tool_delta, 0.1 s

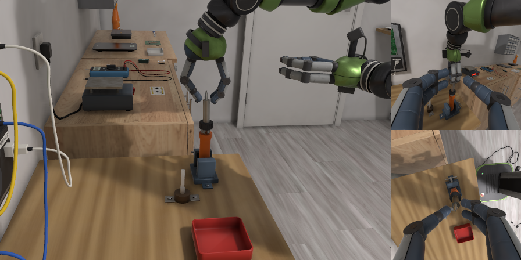R 35 278 838, 6 100 4, 100 -6 -1, 18, tips 0 -18 145, 12 17 147, -12 17 147. L 200 184 776, -92 -1 39, 39 1 92, 26, tips 0 22 145, 12 -21 146, -12 -21 146. Camera 491, 1 40 92, 100 -4 0

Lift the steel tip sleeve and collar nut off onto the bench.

R499500500500500500492t500504500i500495500m500495500 L500500500t500500500i500500500m500500500
